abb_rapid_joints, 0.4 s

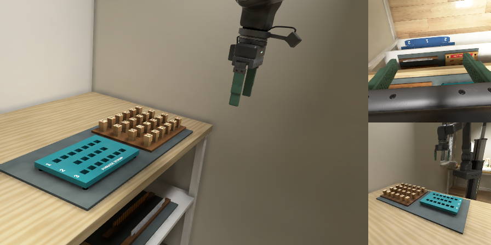R joints -24 34 76 0 70 -9, 562 152 241, 0 0 -100, -55 84 0, 110. Torso joints 470. Base. Camera 63 654 403, 77 -54 -34, -53 -84 13
MoveAbsJ [-23.9,33.9,76.2,0.1,69.8,-9.1], vmax, fine, tool0;
g_MoveTo 110.0;
Set_torso [470.2];
Set_base [0.0,0.0,0.0];

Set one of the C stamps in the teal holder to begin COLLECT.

MoveAbsJ [-23.9,34.0,76.1,0.1,69.8,-9.2], vmax, fine, tool0;
Set_base [12.6,1.5,0.0];
